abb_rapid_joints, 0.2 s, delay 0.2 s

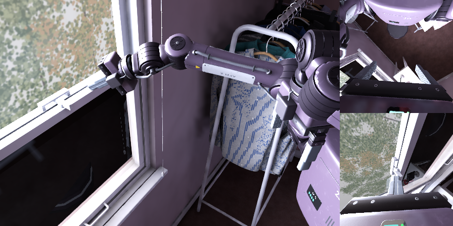R joints 150 -16 139 74 28 22 121, 721 -370 1570, 80 -29 -53, -51 15 -85, 0. L joints 165 12 -120 76 50 115 -74, 309 -6 1633, 0 0 -100, 0 100 0, 110. Torso joints 931. Camera 633 380 2074, -14 -75 -64, -98 17 1
T_ROB_R: MoveAbsJ [149.9,-15.8,138.9,73.6,27.5,22.4,120.8], vmax, fine, tool0;
T_ROB_R: g_MoveTo 0.0;
T_ROB_L: MoveAbsJ [165.1,12.4,-119.9,76.4,50.3,115.1,-73.5], vmax, fine, tool0;
T_ROB_L: g_MoveTo 110.0;
Set_torso [931.1];

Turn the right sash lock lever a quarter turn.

T_ROB_R: MoveAbsJ [144.8,-14.6,139.2,71.8,30.3,8.5,118.7], vmax, fine, tool0;
T_ROB_L: MoveAbsJ [165.3,12.4,-119.9,76.6,50.3,115.1,-73.5], vmax, fine, tool0;
